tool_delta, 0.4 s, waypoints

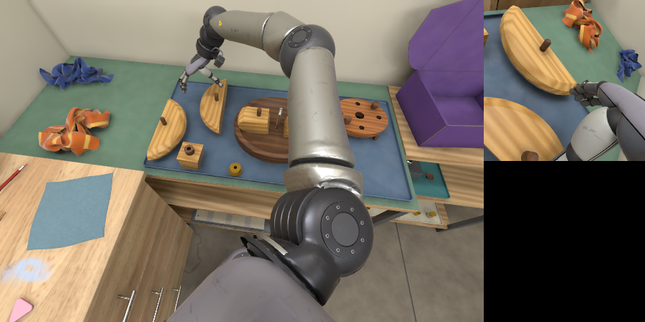R -127 488 539, 17 98 -8, -98 17 0, 81, tips 12 -22 97, 18 100 98, 3 101 99, -11 101 96. Base. Head -45 61. Camera 607, 0 87 49, 100 0 0

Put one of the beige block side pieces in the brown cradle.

R499499580500500499500t500500500m500499500r500500500 E500500
